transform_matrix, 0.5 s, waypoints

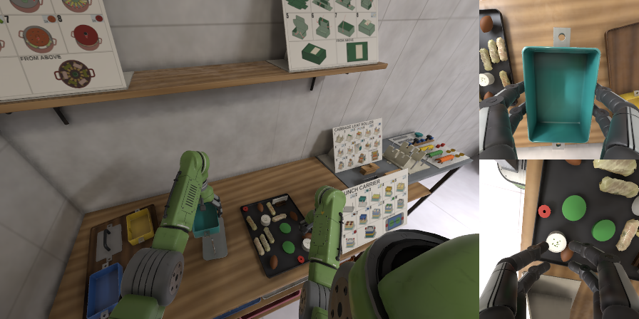R 369 -441 949, 0 0 -100, 97 25 0, 30, tips 18 -23 147, 18 23 147, -18 23 147, -18 -23 147. L 544 -29 1063, -10 2 -99, 8 100 1, 94, tips 18 56 147, 18 -54 147, -18 -54 147, -18 56 146. Base. Camera 115 -31 1693, 72 -25 -65, -32 -95 0
right matrix: -0.251 0.968 -0.004 0.369 0.968 0.251 0.000 -0.441 0.001 -0.003 -1.000 0.949; gripper: 0.030; thumb: 0.018 -0.023 0.147; index: 0.018 0.023 0.147; middle: -0.018 0.023 0.147; ring: -0.018 -0.023 0.147
left matrix: -0.991 0.080 -0.105 0.544 0.079 0.997 0.016 -0.029 0.106 0.007 -0.994 1.063; gripper: 0.094; thumb: 0.018 0.056 0.147; index: 0.018 -0.054 0.147; middle: -0.018 -0.054 0.147; ring: -0.018 0.056 0.146
base: 0.000 0.000 0.000

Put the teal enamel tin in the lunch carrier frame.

right matrix: -0.251 0.968 -0.003 0.368 0.968 0.251 0.001 -0.440 0.001 -0.003 -1.000 0.950; middle: -0.018 0.022 0.147
left matrix: -0.984 0.149 -0.100 0.550 0.149 0.989 0.013 -0.049 0.100 -0.002 -0.995 1.023; gripper: 0.079; thumb: 0.018 0.034 0.147; index: 0.018 -0.017 0.143; middle: -0.018 -0.017 0.143; ring: -0.018 0.017 0.143
base: 0.000 0.000 -0.001
